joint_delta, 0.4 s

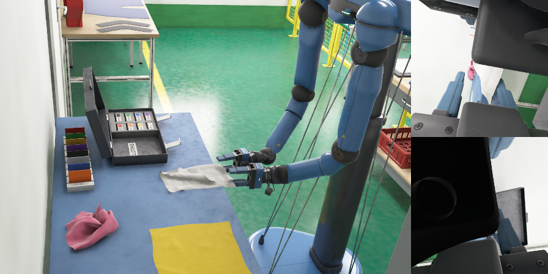R joints -37 -14 64 -140 -46 61, 438 -79 12, 99 16 -2, 2 0 100, 46. L joints -59 -7 58 -112 -64 44, 414 17 14, 100 -5 -1, -1 0 -100, 47. Torso joints 745. Base. Camera 960 1518 1102, -24 -83 -50, -97 23 8

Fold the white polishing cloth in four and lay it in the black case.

R494503495511494493486 L499501498502500500490 B500500500
